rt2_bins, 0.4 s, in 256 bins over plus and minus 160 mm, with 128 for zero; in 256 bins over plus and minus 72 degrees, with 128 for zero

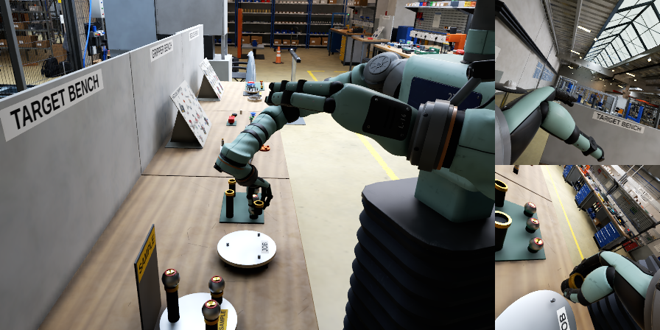R 347 -314 124, 0 0 -100, -95 -31 0, 19, tips 13 24 104, 20 54 105, 6 55 105. L 483 240 569, 19 -95 -23, -92 -10 -37, 81, tips 13 10 103, 18 -89 104, 3 -89 105. Base. Camera 677 619 672, -28 -88 -39, -96 29 2

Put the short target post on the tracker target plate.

0 127 140 100 128 129 154 244 128 128 128 128 128 128 128 128 128 128 128 128 128 128 128 0 128 128 128 128 128 128 128 128 128 128 128 128
